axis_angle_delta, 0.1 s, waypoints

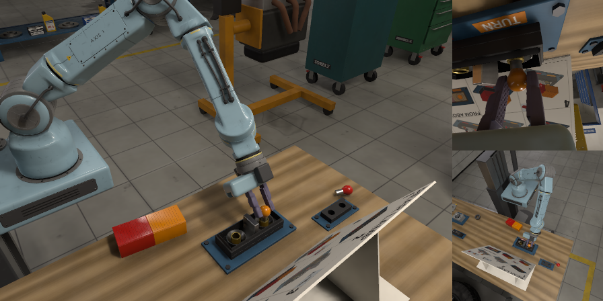R 403 -489 63, -2 -63 -78, 100 -1 -2, 24. Base. Camera 2 -877 606, 49 66 -58, 80 -60 -1

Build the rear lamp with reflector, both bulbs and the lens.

position: 0.0 0.0 -0.8; rotation: -0.16 -0.99 -0.04 0.5; gripper: 0.0
base: 0.0 0.0 0.0
